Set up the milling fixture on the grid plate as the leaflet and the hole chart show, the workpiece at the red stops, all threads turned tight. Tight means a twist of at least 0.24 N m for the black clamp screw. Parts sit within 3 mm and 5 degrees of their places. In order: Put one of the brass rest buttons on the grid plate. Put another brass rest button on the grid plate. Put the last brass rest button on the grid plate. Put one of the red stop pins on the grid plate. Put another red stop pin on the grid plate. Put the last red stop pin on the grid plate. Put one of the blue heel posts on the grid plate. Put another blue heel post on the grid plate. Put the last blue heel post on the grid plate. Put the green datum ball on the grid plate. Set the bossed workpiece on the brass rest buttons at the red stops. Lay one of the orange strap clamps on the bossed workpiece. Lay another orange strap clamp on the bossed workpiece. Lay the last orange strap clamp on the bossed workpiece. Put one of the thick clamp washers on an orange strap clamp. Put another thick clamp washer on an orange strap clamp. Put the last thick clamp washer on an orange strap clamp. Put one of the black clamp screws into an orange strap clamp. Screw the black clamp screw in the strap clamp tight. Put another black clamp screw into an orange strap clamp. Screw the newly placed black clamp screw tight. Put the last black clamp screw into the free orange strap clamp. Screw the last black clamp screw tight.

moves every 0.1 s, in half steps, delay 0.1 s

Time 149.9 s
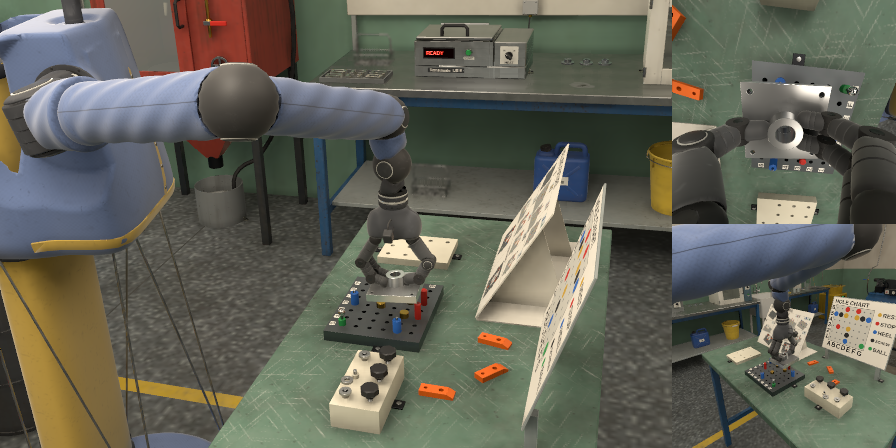C525 R509718631500600499404500530029t500473658i515524661m485524660e451593549

R494522550
R498524523502502500500
R497514507502502500500
hold
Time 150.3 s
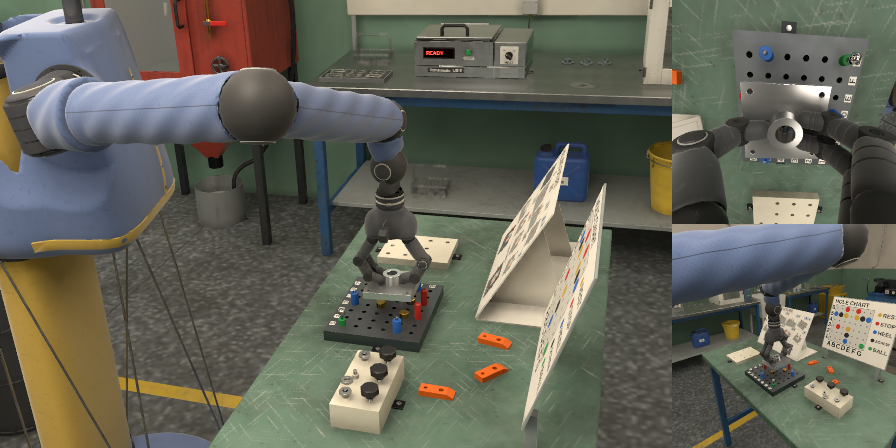C525 R509724637500600499405500532029t500473658i515524661m485524660e454596553

hold
hold
hold
hold
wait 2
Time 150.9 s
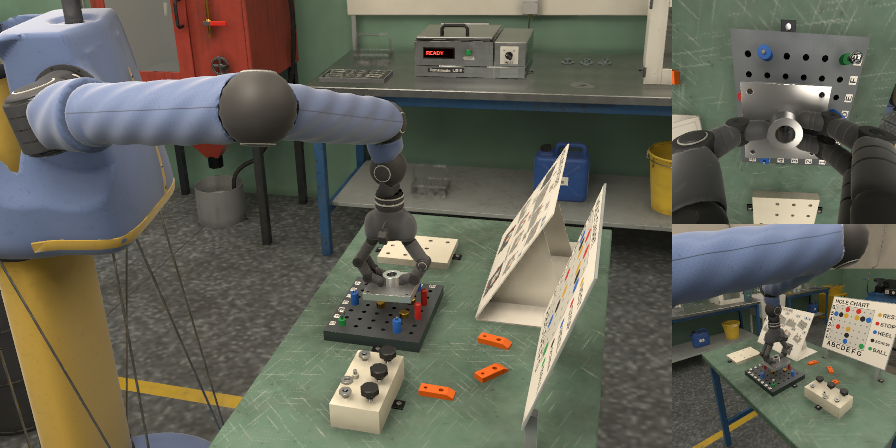C525 R509724637500600500405500532029t500473658i515524661m485524660e455597553

hold
R498494500
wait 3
R498496502500500502500
R496500501501500504500
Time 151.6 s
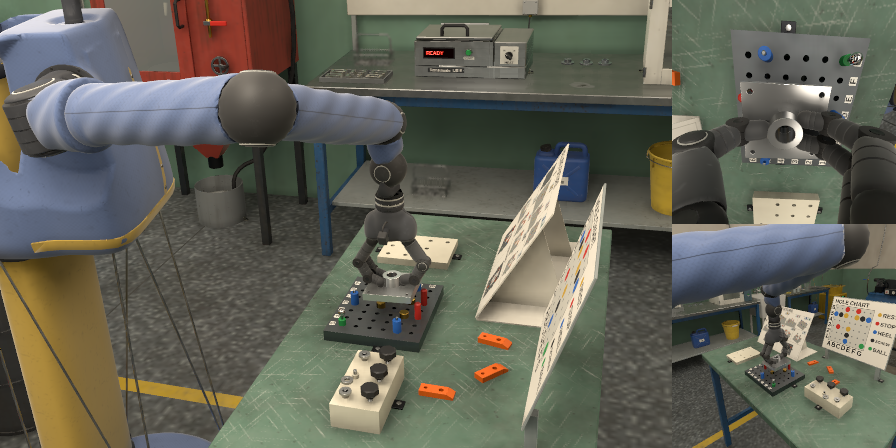C525 R509724637500600500405500532029t500473658i515524661m485524660e454597553

R496504501501500506500
R496504503501500506500
R498504502
R498504502
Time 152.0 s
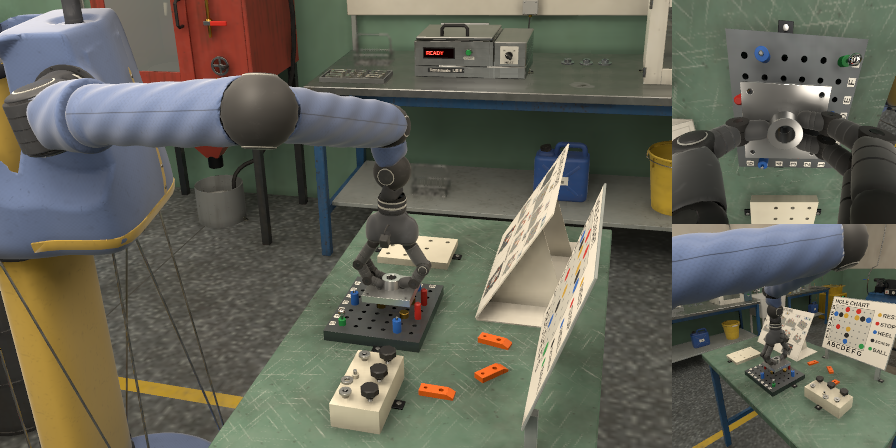C525 R508726637496600500405496532029t500473658i515524661m485524660e455598553

R498504502
R498504502
R498504502
R498504502
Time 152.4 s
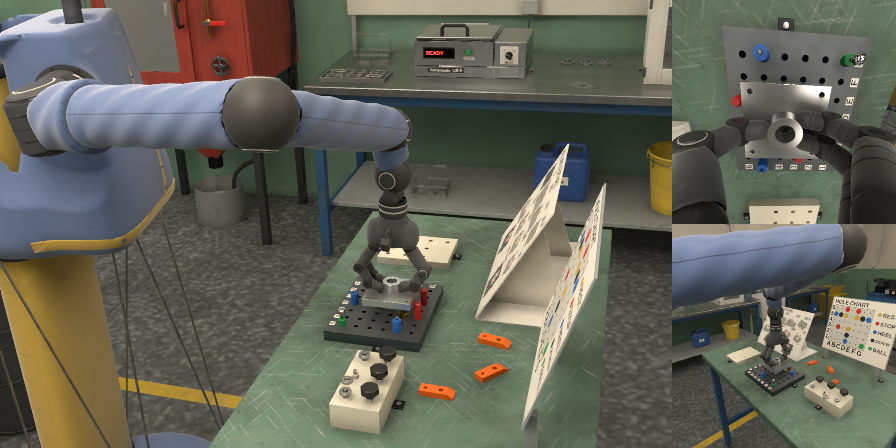C525 R508728637496600500405496532029t500473658i515524661m485524660e456600554

R498506500
R496506501
R496504503
R498502502
